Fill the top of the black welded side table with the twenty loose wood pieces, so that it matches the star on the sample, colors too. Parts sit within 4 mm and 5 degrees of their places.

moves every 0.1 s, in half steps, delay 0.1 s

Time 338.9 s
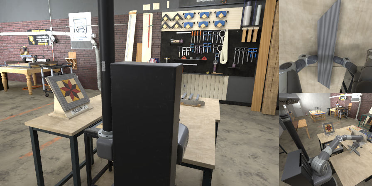C514 R548633597498600493465493407044t500465658i530624657m500533661r470625657e506545515

R499498498t500500501i500496504m500495498r500497502
R499496498t500501500i500493506r500493506
R500496500t500502499i500493506r500493506
R502496499t500502498i500492506r500492506
R502490499t500502498i500492506r500492506
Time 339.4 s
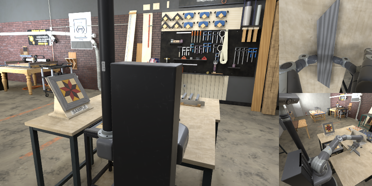C514 R548632597498600493465493407042t500465658i530619662m500530659r470619662e506545515

R500484500t500504499i500492506m500495499r500492506
R500476500i500492505m500495499r500492505
R500468500t500503500m500496500
R500462500t500503500i500496502m500497500e494488495
R500462500500500500500t500504501i500518487m500497502r500518486e496490498
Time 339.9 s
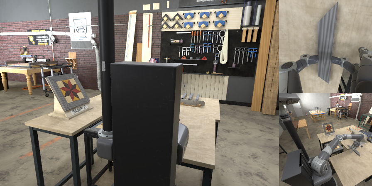C514 R548627597498600494465493407033t500469657i530607670m500525658r470607670e505542515

R500478500t500504501m500497502e499492498
Rt500504500m500496501e502494499
Rt500504500m500495500
Rt500504500m500495500
Rt500499500m500505500
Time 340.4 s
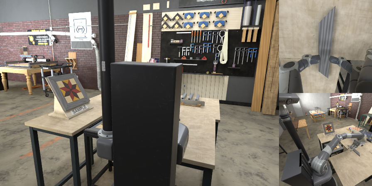C514 R548622597498600494465493407023t500474658i530624658m500520660r470624657e504540515

R500494500t500489500m500515500
R500486500t500488501m500516501
R500488500
Rt500495500m500505500
R500500500t500498500
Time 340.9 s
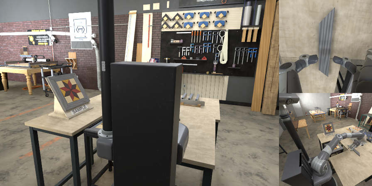C514 R548620597498600494465493407045t500465659i530624657m500533661r470624657e505539514

hold
hold
R517506492
R536512485
R549514482
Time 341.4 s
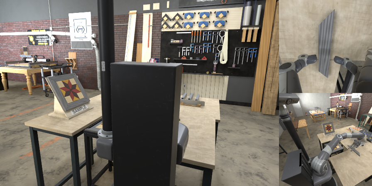C514 R550621596498600494465493407049t500463659i530624657m500535661r470624657e505539515

R549514482
R537512486
R526508491
R512504496
hold
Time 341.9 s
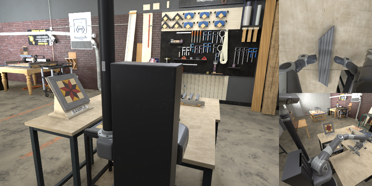C514 R560624593498600494465493407049t500463659i530624657m500535661r470624657e509539515

hold
hold
hold
R485504504
R467508510
R457512516500498500500
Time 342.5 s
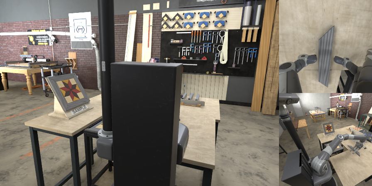C514 R559624593498600494465493407049t500463659i530624657m500535661r470624657e509539515

R453516518
R461526515
R470532510
R484530505
R496520501
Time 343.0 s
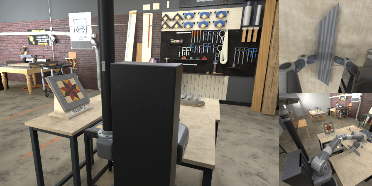C514 R548630597498600493465493406049t500463659i530624657m500535661r470624657e505544515

R502510499
hold
hold
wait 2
R500498500t500505499m500495499
R501498502
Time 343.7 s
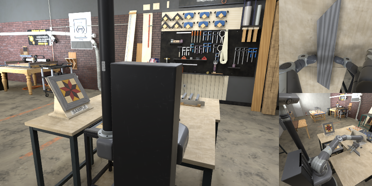C514 R548633597498600494465493406049t500463659i530624657m500535661r470624657e505545515

R501498502500502500500t500499500
R500500500t500499500i500499501m500497499r500499501
Rt500501499i500495504m500495498r500496504
Rt500503499i500493506r500493506
R500498500i500493506r500492506
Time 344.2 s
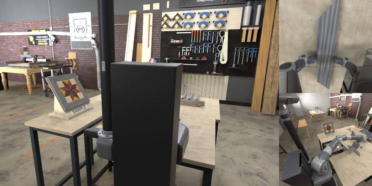C514 R548633597498600494465493407045t500464658i530621660m500532660r470622659e506545515

Rt500503498i500492506r500492506
R500496500i500492506r500492506
R500494500r500492505
R500490500t500504499i500494504m500495499r500492505
R500486500r500492505
